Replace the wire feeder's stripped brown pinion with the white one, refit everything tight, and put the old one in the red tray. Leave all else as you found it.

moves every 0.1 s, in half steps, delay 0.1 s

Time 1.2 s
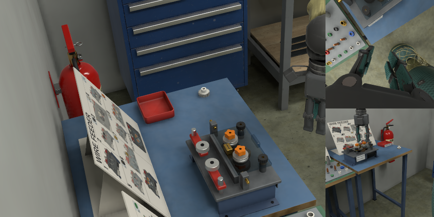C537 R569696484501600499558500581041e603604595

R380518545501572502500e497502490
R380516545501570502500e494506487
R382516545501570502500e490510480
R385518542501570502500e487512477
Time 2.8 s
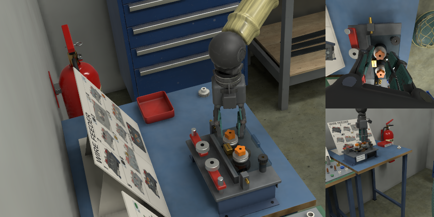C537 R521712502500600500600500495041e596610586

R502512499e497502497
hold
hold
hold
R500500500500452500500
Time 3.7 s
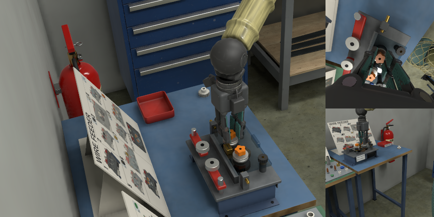C537 R521714502499600501587500550023e587616593

R499500498499380498500e442548551
R500500500499382498500
R500500500499382498500e448550543
R500500500500382500500
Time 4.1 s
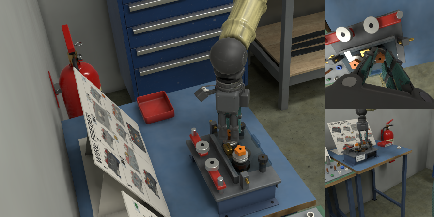C537 R521714502500600500517500599023e576625604

R500500500500386500500e457550532
R500500500500386500500
R498500501500386500500e463548524
R498500501500386500500
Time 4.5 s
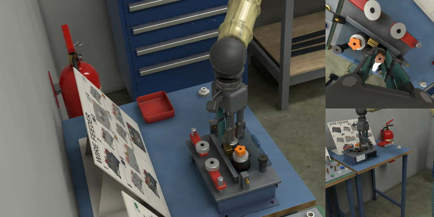C537 R521714502499600500436499577023e567635611

R498500501500388500500e468544518
R498500501502388499500
R498500501502390499500e472540513
R498500501500392500500
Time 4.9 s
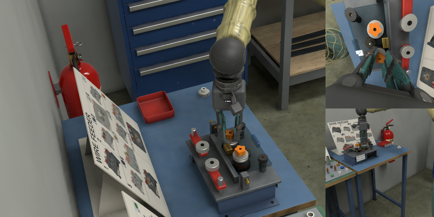C537 R521714502500600500400500504023e560643615

R498500501500392500500e476538511
R498500501500392500500
R498500501500392500500e480536508
R498500501500392500500
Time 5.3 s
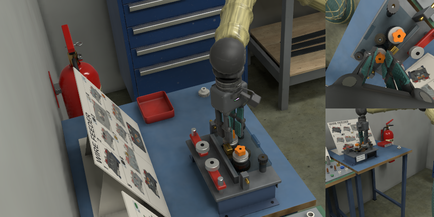C537 R521714502500600500427500431023e556651617

R498500501500392500500e483534505
R499500502500392500500
R499500502502392499500e484532503
R499500502502392499500
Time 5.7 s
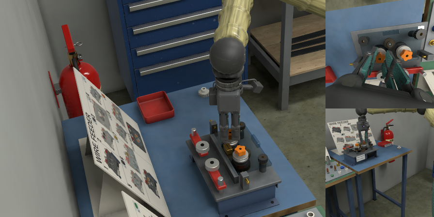C537 R521714502500600500499500400023e552658618

R498500501500392500500e486528502
R498500501500392500500
R499500502500416500500e490522501
R499500502500458500500
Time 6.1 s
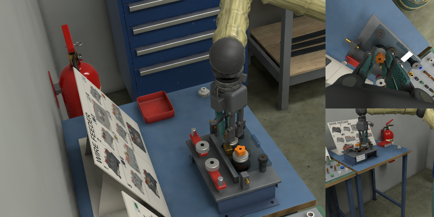C537 R521714502500600500571500430023e549663619

hold
hold
R500500500
hold
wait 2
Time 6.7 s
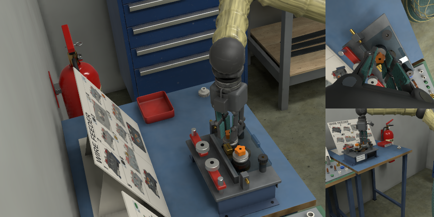C537 R521714502500600500583500444023e549665619

R500500500
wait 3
R500500500500506500513
R500500500500542500500
R500500500500580500500e508482500
R500498500500598500500
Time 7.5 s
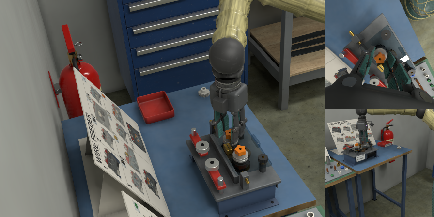C537 R521714502500600500575500434037e549664619

R500498500500602500500e512476498
R502498499500604500500
R502498499500604500500e513472496
R502498499500604500500
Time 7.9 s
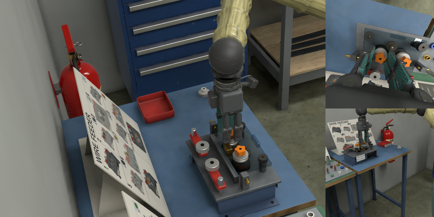C537 R521714502500600500509500400036e552659618

R500500500500606500500e515470495
R500500500500608500500e515472493
R502498499500610500500
R502498499500608500500e520466492
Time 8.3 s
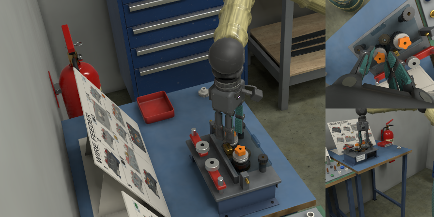C537 R521714502500600500436500424036e555652617

R501498498500608500500
R499498498500610500500e520466490
R502498499500608500500
R502498499500608500500e525464486
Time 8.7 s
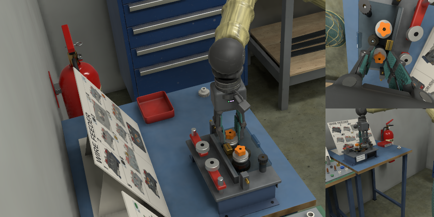C537 R521714502500600500400500495036e560645615

R502498499500610500500
R501500498500612500500e530460480
R500498500500612500500
R500498500500614500500e534458475
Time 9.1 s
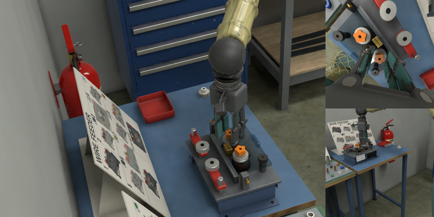C537 R521714502500600500428500570036e566636612

R502498499500612500500
R502498499500614500500e539458469
R501498498500614500500
R500500500500614500500e546456461
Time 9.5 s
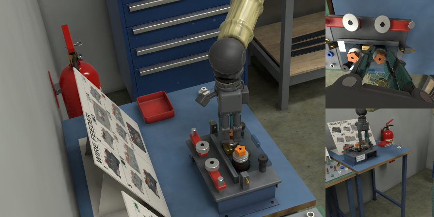C537 R521714502500600500506500600036e574627606

R500498500500606500464e545460461
R502498499500530500500
R500498500501438502500e472524525
R498502501500392500500
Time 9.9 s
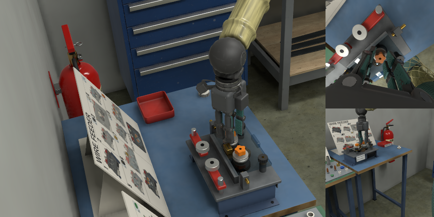C537 R521714502500600500562500579024e581620599

R498502501500384500500e450548541
R498502499500384500500
R498502499500384500500e456550532
R498502499500384500500
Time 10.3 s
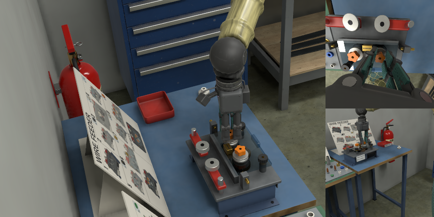C537 R521714502500600501485499599024e572629607

R498502499500384500500e462548526
R499502498500384500500
R499502498499386498500e467546521
R499502498499388498500
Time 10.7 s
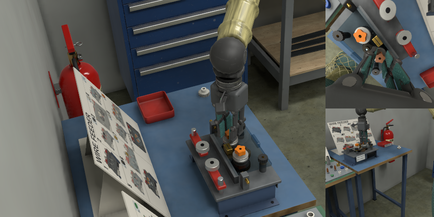C537 R521714502499600501416499554024e564638612

R499502498499390498500e471544515
R499502498499390498500
R499502498499388498500e474542512
R499502498499388498500
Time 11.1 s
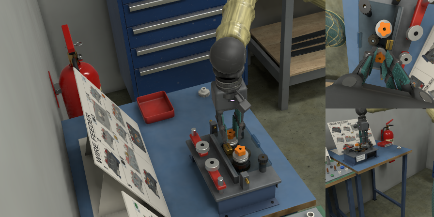C537 R521713502499600501403500476024e559646615

R499502498499388498500e478540509
R501502498500388500500
R501502498500390500500e481536506
R501502498500394500500
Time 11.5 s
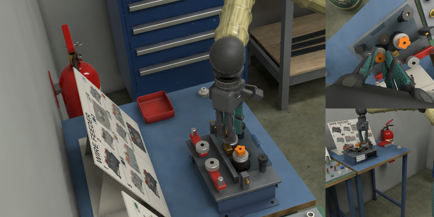C537 R521713502499600500452500412024e554654617

R502502499499394498500e482532503
R502502499499394498500
R502502499500394500500e484532501
R502502499500392500500
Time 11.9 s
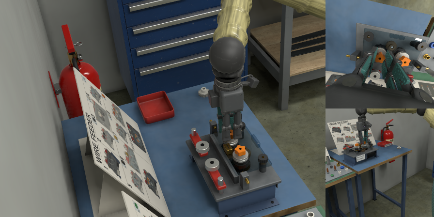C537 R521713501500600500527500404024e551660618

R502502499500398500500e487528500
R500502500500434500500
R500502500500472500500
hold
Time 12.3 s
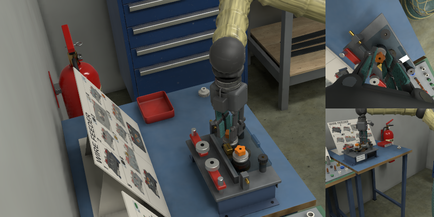C537 R521713501500600500581500441024e549665618

hold
R500502500500544500512
R500502500500586500500e508482498
R500502500500604500500
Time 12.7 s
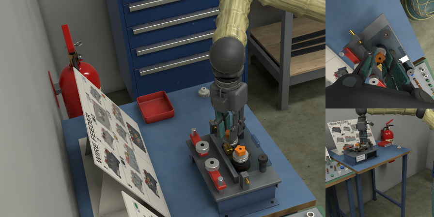C537 R521713501500600500575500434024e549664618

R500498500500604500500e510476499
R502496499500604500500
R502498499500604500500e513474496
R502500499500604500500
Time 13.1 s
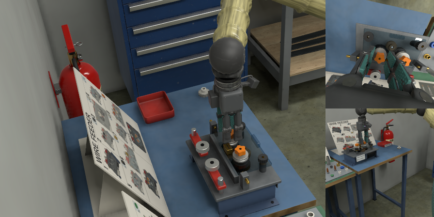C537 R521714501500600500508500400036e552658618

R500498500500606500500e515472495
R500498500500608500500
R500498500500608500500e517470495
R502500499500608500500
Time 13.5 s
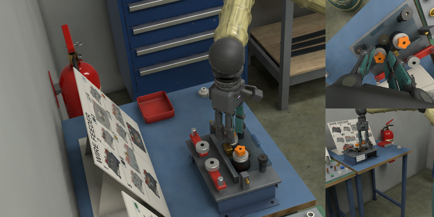C537 R521714502500600500434500425036e555652617

R502500499500610500500e519468492
R502498499500610500500
R500498500500608500500e524464489
R500498500501608502500
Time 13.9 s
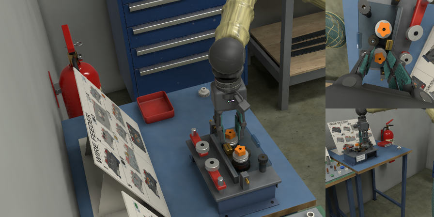C537 R521714502500600500400500497036e559645615

R500500500500610500500e526462484
R501498498500612500500e526462484
R500498500500614500500
R502498499500612500500e535458477
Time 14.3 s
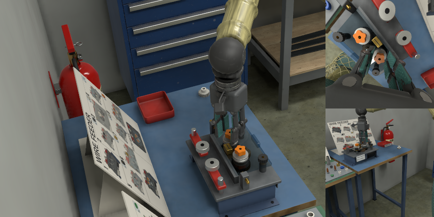C537 R521714502500600500430500572036e565637612

R502498499500612500500
R500500500500614500500e539456469
R501498498500614500500e540458467
R502498499500616500500
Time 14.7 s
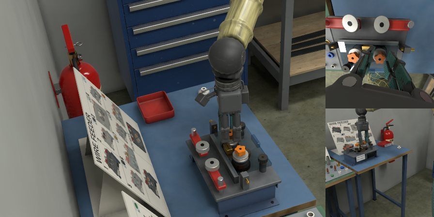C537 R521714502500600500508500600036e573627606

R500498500501602502464e543462464
R500498500501520502500
R500500500500430500500
R498502501500390500500e452544540
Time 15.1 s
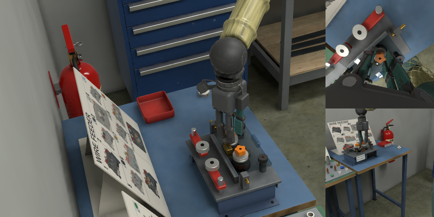C537 R521714502500600501561500579024e580621600

R498502499500384500500
R498502499500382500500e454550535
R498502499500382500500
R498502499500384500500e459550529
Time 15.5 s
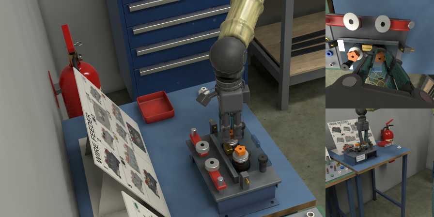C537 R521714502500600501483499598024e571630608

R498502499500384500500
R499502498499386498500e465546521
R499502498499388498500
R499502498499388498500e470544518
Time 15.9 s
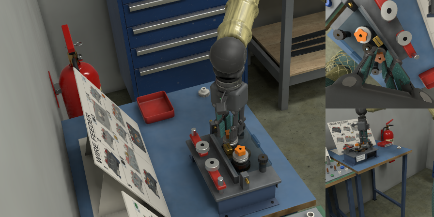C537 R521713502500600501415499552024e563639613

R499502498499388498500
R499502498499388498500e473544515
R499502498499388498500
R499502498499388498500e476540510
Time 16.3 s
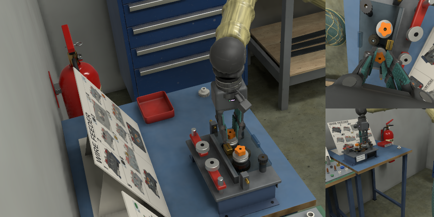C537 R521713502499600501404500474024e558647616

R499502498499390498500
R499502498499390498500e481536506
R501500498500392500500
R501500498500392500500e482536503
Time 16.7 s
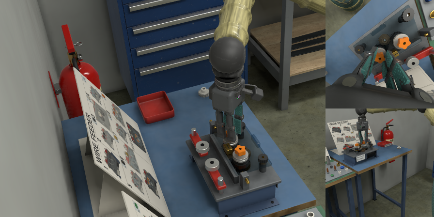C537 R521713502500600500453500412024e554654617

R501500498500394500500
R500500500500392500500e484532503
R500500500500394500500
R500500500500394500500e485528500
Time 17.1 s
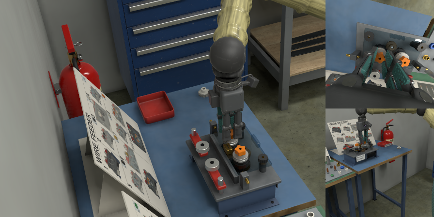C537 R521713501499600500530500405024e551661618

R500500500502402499500
R500500500500438500500
R500500500500478500500
hold
